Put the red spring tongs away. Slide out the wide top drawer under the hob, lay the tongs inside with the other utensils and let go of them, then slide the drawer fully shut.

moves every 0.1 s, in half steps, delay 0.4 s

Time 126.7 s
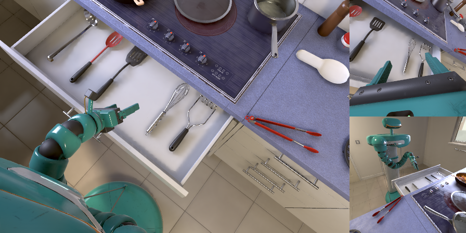C570 R475709334556561556581445479090e423709263

R575482500513536512500e534474549
R575488500513536510500e536480545
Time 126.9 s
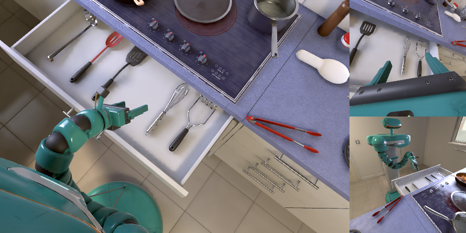C570 R482708334560561551580450466090e426709269

R577490498515536510500e540482548
R579490498515536510500e548482551
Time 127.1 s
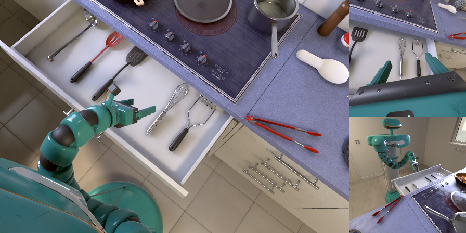C570 R489707335564562546577455454090e426704271

R581490499513536510500
R583490499513536508500
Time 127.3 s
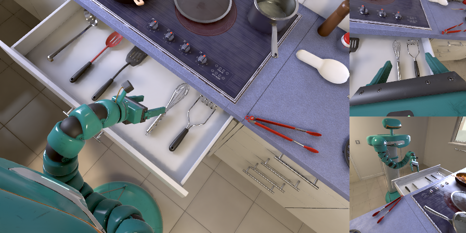C570 R497705335567563540571461442090e430701277

R587490498513536506500
R590494494513536506500e562470535
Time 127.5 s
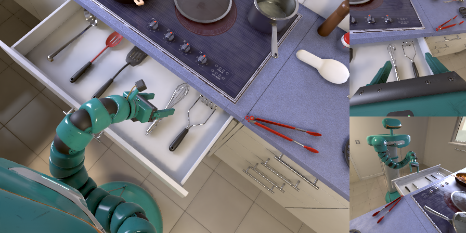C570 R505704335570563533564466431090e434699282

R596494493513538506500e568468533
R602494491515538506500e584476539
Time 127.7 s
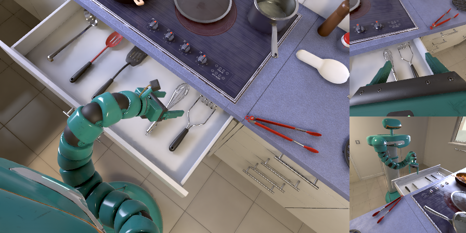C570 R514703335571565527555472421090e440698288

R608498490513538506500
R609500488514536504500
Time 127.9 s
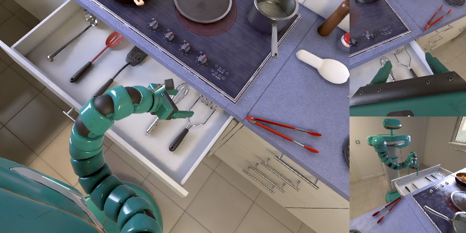C570 R523702335573565520545477413090e448698295

R613500485512534504500
R613500483510532501500e610488523
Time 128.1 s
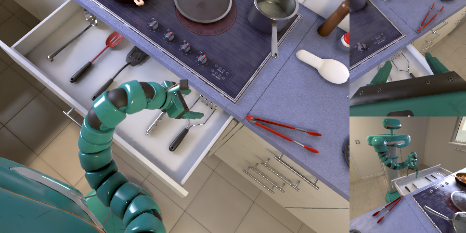C570 R533701334574566513533482407090e454695298

R614504481508530501500e611488517
R612504479508528501500e615500517
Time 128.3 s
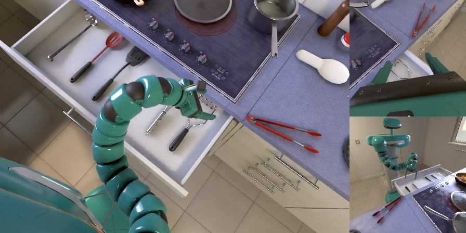C570 R544701333574567506519487403090e465694303

R610506474508528501500e619504516
R610508474508526501500e618500506
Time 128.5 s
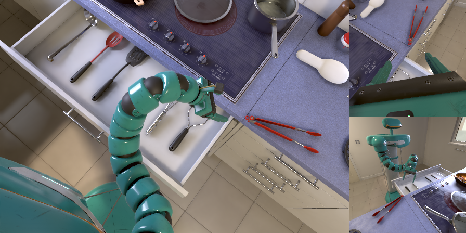C570 R556702332574568499506491401090e477695308

R604508478506522499500
R596504478504520499500
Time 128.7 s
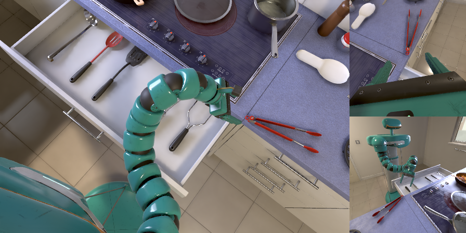C570 R569702330573568492495494400090e488693310

R575502484504516501500
R554504487504512501500
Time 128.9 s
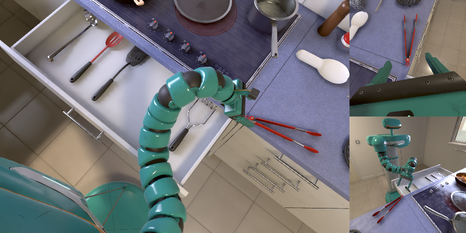C570 R580703328571569485484496401090e501694312

R525502493
R506498497
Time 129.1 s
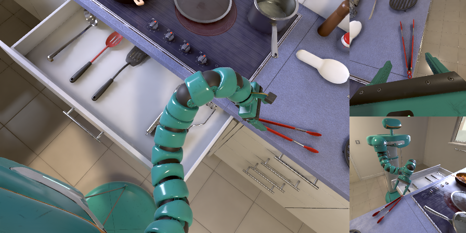C570 R592704325569569480475498403090e513694313

hold
hold
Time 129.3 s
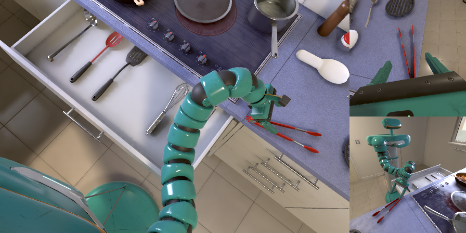C570 R601705323568569476468499405090e523693312

hold
hold
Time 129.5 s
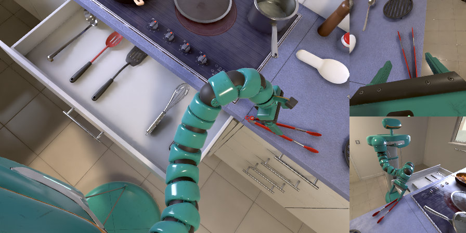C570 R605705322567570475465500406090e527693312

R496496501
hold
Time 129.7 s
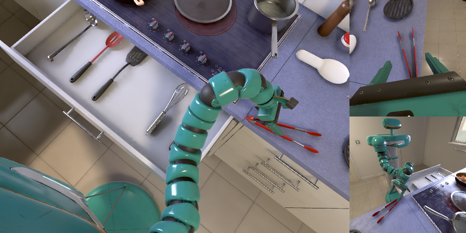C570 R605705322567570475466500406090e527693312

R496496501
hold
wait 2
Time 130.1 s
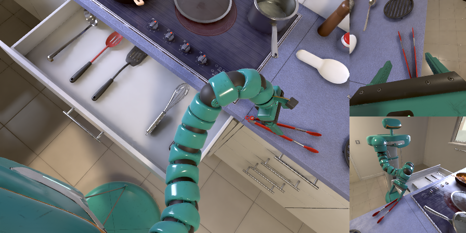C570 R605705322567570476466500406090e527693312

R505512495
R513528490500502502500
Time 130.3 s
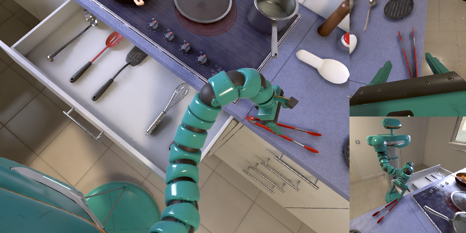C570 R605705323567570476466500406090e527693312

R524548485501502504500
R531558482503502504500
R529558482501500504500
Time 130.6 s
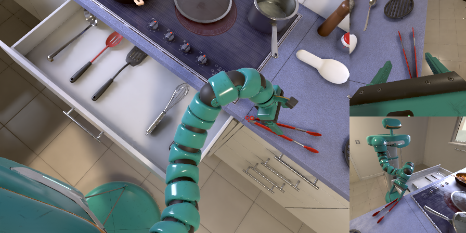C570 R605705323567570476466500406090e527693312

R524548485501500504500
R520536489
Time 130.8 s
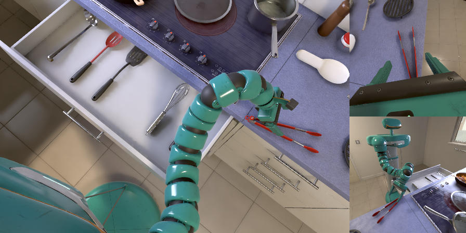C570 R606708322567570475465500406090e528695311

R515528490502500502500
R507516495
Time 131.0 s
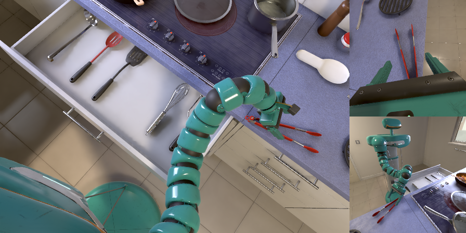C570 R610714320565572475465500407090e531698309

hold
hold
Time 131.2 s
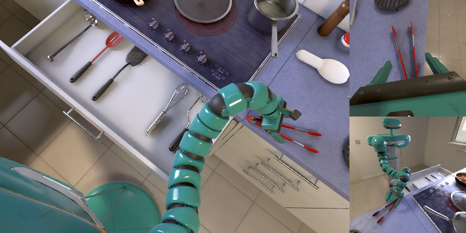C570 R613720318564573475465499406090e533702307

hold
R498500500500500500460
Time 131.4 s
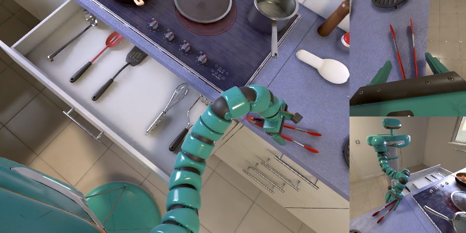C570 R615723317563573476464500407090e535703306

R498498500500500500460
R496498497500500500460
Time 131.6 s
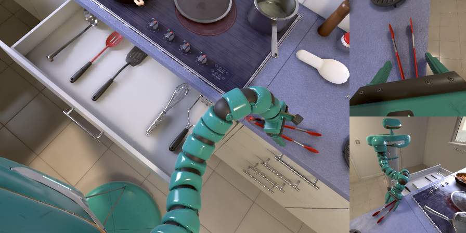C570 R615724317563574476465500407090e535704306

R496498499
R498498500500500500460
R498498500500500500460
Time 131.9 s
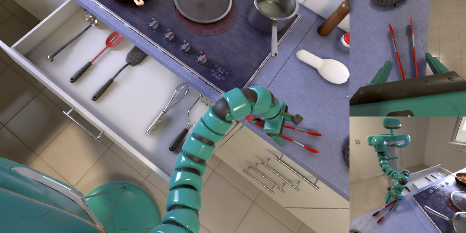C570 R615724317563574476465500406090e535704306

R498498500500500500460
R496498499500500500460
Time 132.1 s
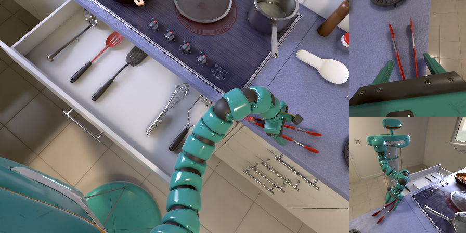C570 R615724317563574476465500406071e535704305

hold
R498498500500500498490
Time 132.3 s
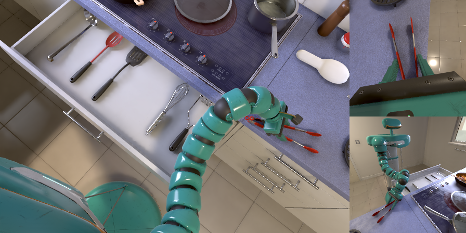C570 R615724317563574476465500406050e535704305

R498498500500500498494
R498498500500500500490
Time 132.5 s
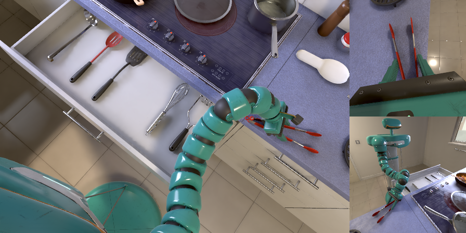C570 R615724317563574476465500406050e535704305

R496498499500500500490
R496498499500500500490
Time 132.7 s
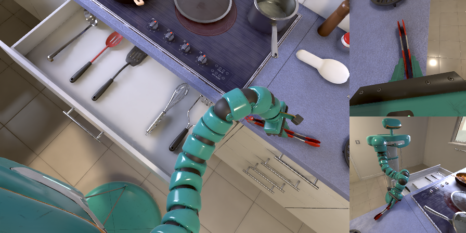C570 R615724317563574476465500406012e535704305

hold
R498496500500500500494
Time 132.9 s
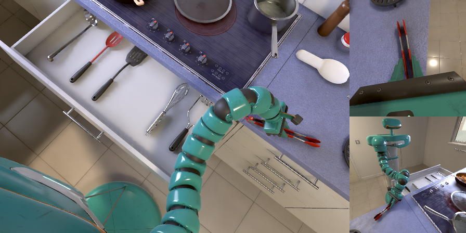C570 R615724317563574476465500406021e535704305

R496488499500500500494
R492470501500500500494
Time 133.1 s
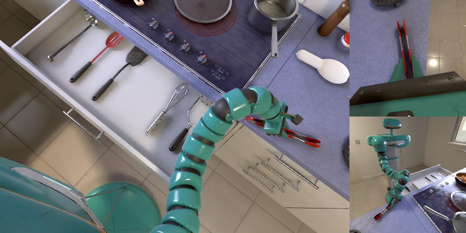C570 R615724317563574476465500406018e535704305

R483446504
R473424508
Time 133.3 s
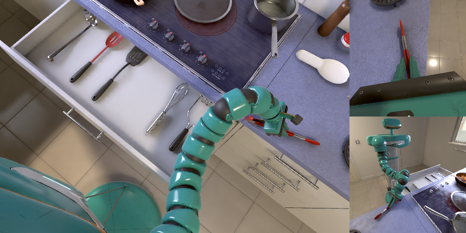C570 R615724317563574476465500406011e535704305

R454422512500494498500
R425438516500486498500e428460511
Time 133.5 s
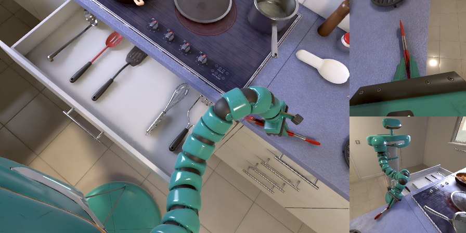C570 R615723317563574476465500406011e535704306

R402462521498482498500e395476502
R392480522497478496500e379492500
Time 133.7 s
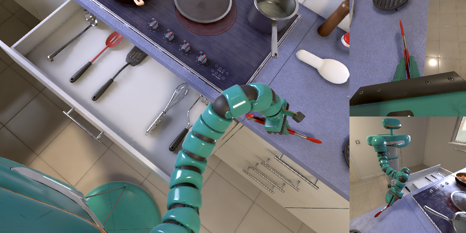C570 R613717318563574476465500406011e535701307

R392492522499478496500
R392496520498478498500
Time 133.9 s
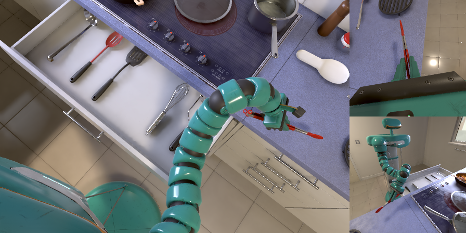C570 R608709319564574479468501405011e532695309

R390500520496476497500
R390498522499474496500
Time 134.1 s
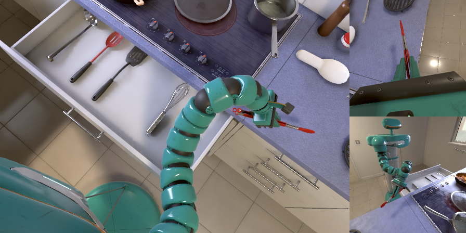C570 R597706321566573483475501403011e521693309

R388498523499474496500e386506481
R386502521498472498500
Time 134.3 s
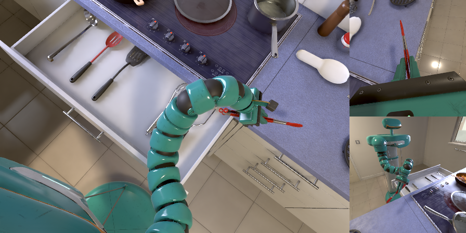C570 R586706323568572489483501401011e508693309

R386504523498470498500
R388506525500470498500
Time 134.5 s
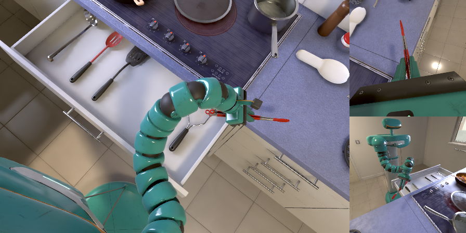C570 R575706325570572495493500400011e495693307

R387508527500470498500
R389510530498468498500
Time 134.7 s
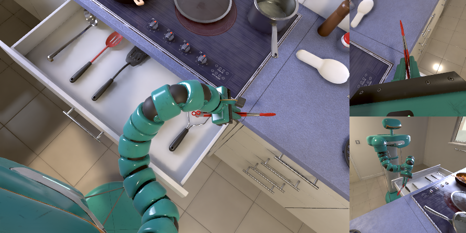C570 R564706328570571502502501400011e483693305

R391514530498468500500
R391516532500468502500
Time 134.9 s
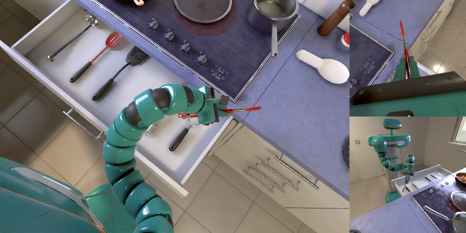C570 R552707330570571510514500401011e471693301

R390518536500468502500
R392520538500468502500
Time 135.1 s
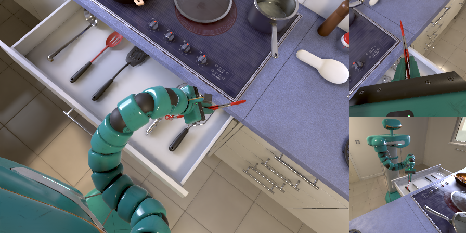C570 R541708333569570518525500403011e461692296

R394520540500468502500
R395522543500470502500
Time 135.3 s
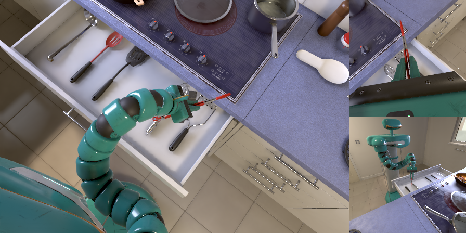C570 R529710336566570526536500407011e452692290

R395524545497470504500
R397524545497472504500
